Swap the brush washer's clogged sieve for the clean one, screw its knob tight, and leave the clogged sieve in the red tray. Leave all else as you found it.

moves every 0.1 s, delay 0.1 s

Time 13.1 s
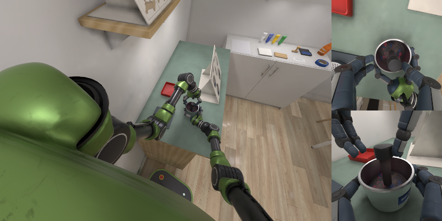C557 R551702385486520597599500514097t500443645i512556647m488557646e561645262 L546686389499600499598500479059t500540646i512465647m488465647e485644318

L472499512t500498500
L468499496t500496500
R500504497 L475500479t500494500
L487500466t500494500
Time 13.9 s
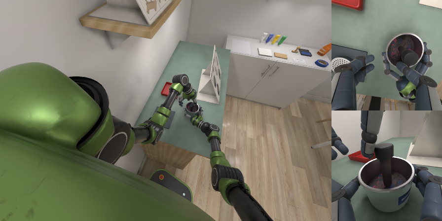C557 R551702385487520597599500514096t500443645i512556646m488557646e561645261 L540686384500600500598500479048t500529645i512465647m488465647e481648314

L524499521t500509501
L510499530t500507501
R499505496 L492499530t500502500
L477499521
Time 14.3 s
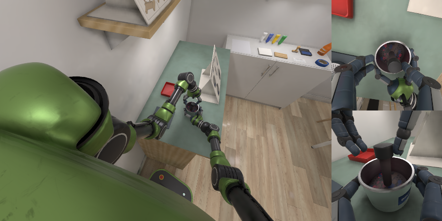C557 R551702385486520597599500514097t500443645i512556647m488557646e560645261 L546686390499600499598500479059t500541646i512465647m488465647e485644319

L469498505t500497500
L469499489t500494500
L479499473t500492500
L494501464
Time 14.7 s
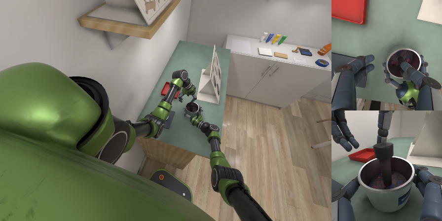C558 R551702384486520597599500514096t500443645i512556646m488557646e561646260 L537685392500600500598500480056t500538646i512465647m488465647e482644320

L513500468t500499500
L527501479
L532500497t500504500
L530500513t500507501
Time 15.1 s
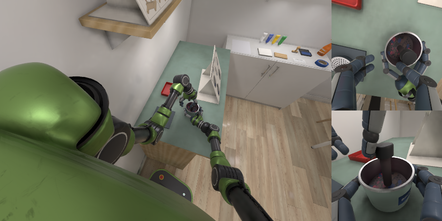C557 R551702385487520597599500514096t500443645i512556646m488557646e561645262 L541686383500600500598500479048t500530645i512465647m488465647e481648314

L518499526t500509501
L503499532t500506501
L486499527
L473498516t500498500
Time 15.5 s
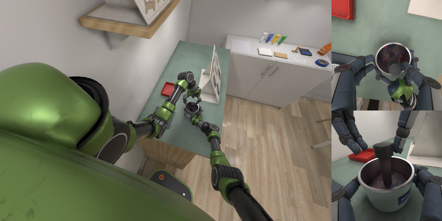C557 R550702385486520597599500514096t500443645i512556646m488557646e561645261 L546686391499600499598500479060t500541646i512465647m488465647e485643320

L469499498t500496499
L472499482t500494499
R500505497 L486500468t500493499
L502500464
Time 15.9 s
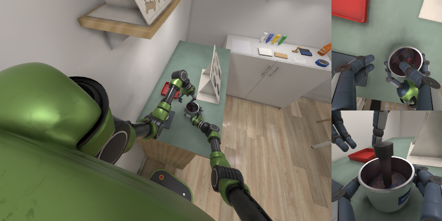C558 R551702384487520597599500514096t500443645i512556646m488557646e561646260 L537685391500600500598500480054t500536645i512465647m488465647e482644319

L520500473
L530501486
L532501503t500505501
L527500518t500508502
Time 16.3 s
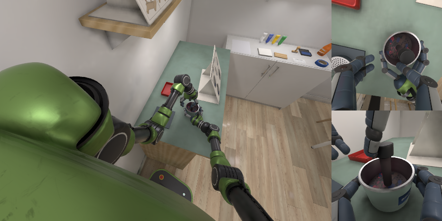C557 R551702386487520597599500514096t500443645i512557646m488557646e561645262 L542685383500600500598500479048t500530644i512465647m488465647e482647314

L512499529t500508502
L496499532t500503500
L479499523
L470499510t500497500
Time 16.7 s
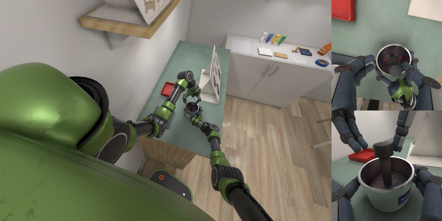C557 R550702385486520597599500514096t500443645i512556646m488557646e560645261 L545685392499600499598500479060t500542646i512465647m488465647e485643321

L470499491t500495500
L476500476t500493500
L493501466t500496499
L510501467
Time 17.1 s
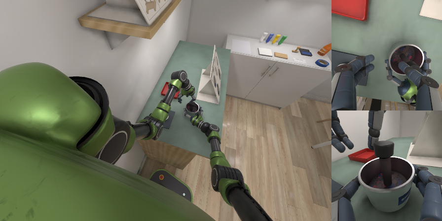C558 R551702385487520597599500514096t500443645i512557646m488557646e561645260 L536685390500600500598500480053t500535646i512465647m488465647e481645318

L525500478t500501500
L532500492t500504501
L534500505t500505501
L530500512t500505501
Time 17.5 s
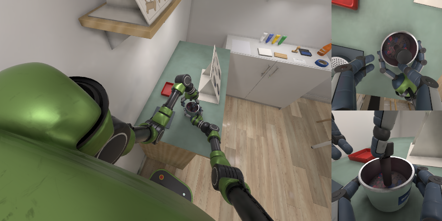C557 R551702386487520597599500514096t500443645i512556646m488557646e561645262 L544685383500600500598500479053t500535645i512465647m488465647e482647315

L519500511t500502500
Lt500501500
Lt500499500
hold
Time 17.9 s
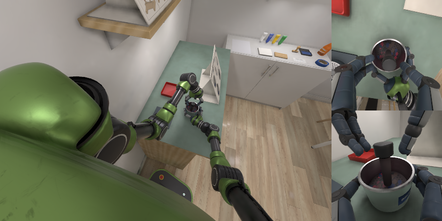C557 R551702385487520597599500514096t500443645i512556646m488557646e561645261 L549685386499600499598500479056t500538646i512465647m488465647e486644318

hold
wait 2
R500505497 L504499499501500503500t500495500i500505500m500505500
R501505498 L507499499502500506500t500488500i500513500m500513500
L507499499t500488500
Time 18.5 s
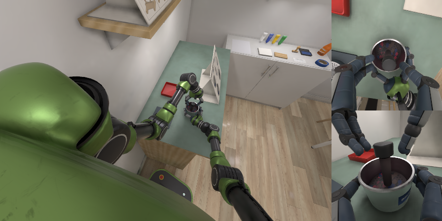C557 R551702385487520597599500514096t500443645i512556646m488557646e561645261 L550685386499600500598501479054t500536646i512465647m488465647e487644318

Lt500487499i500513499m500513499
L501500499500500501500t500496499i500504499m500504499
Lt500489496i500509497m500509497
Lt500498499i500502499m500502499
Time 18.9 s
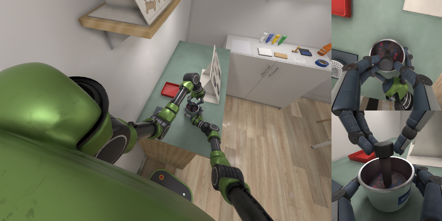C557 R551702385486520597599500514096t500443645i512556646m488557646e561645262 L551685386494600501598506479027t500523645i512479647m488479647e489642319

Lt500490497i500508498m500508498
Lt500483494i500514496m500514496
L500498500t500478491i500518494m500518494
L500491499
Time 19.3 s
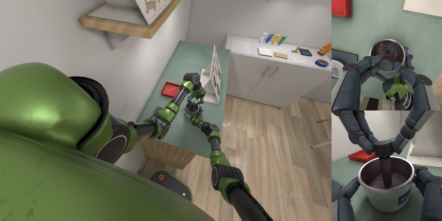C557 R551702385486520597599500514096t500443645i512556646m488557646e561645262 L552685386494600501598506479023t500520644i512480646m488480646e489642319

L500485501t500481492i500515495
L499484510500498500500t500482493
L498489523500495500500i500514495m500517494
L497500536500493500500
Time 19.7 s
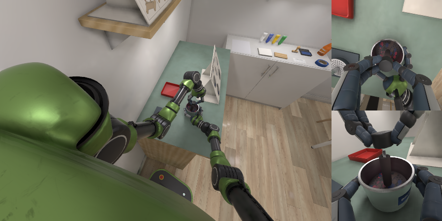C557 R551702385486520597599500514096t500443645i512556646m488557646e561645262 L551681387494600501598506479021t500519644i512481646m488480646e490642320

L495512545500492500500t500483493m500516494
L491524546500490500500
L486534543500489500500
L485543531501489500500
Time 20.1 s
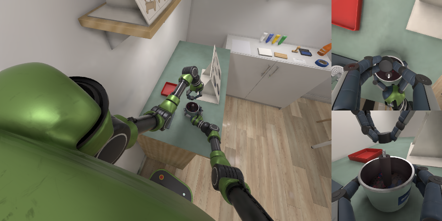C557 R551702385486520597599500514096t500443645i512556646m488557646e561645262 L550684401494600500599506489021t500519644i512481646m488480646e491635329

L486548521501490500500
L490546511501491500500
L494541505501493500500
L498533501501495500500
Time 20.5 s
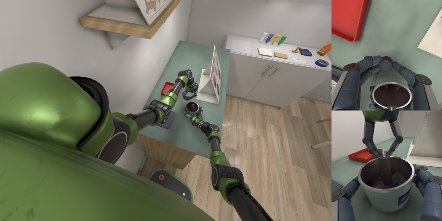C557 R551702385486520597599500514096t500443645i512556646m488557646e561645261 L545699410494600499600506501021t500519644i512481646m488480646e491631335

L500525499
L500516499
hold
L500502499
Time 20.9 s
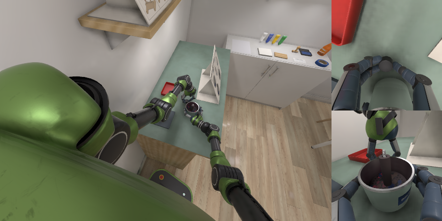C557 R551702385486520597599500514096t500443645i512556646m488557646e561645261 L545709411494600499600506505021t500519644i512481646m488480646e491629336

hold
hold
L500500499500501500500t500491498i500507498m500508498
Lt500501500i500501500m500501500
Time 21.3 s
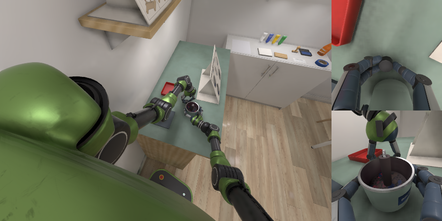C557 R551702385486520597599500514096t500443645i512556646m488557646e561645262 L545710411494600500600506505021t500519644i512481646m488480646e492629336

Rt500528500i500480500 L500500499500501500500t500501500i500499500m500499500
Lt500502500i500497500m500497500
Lt500503500i500496500m500496500
L500498499t500506500i500494500m500494500
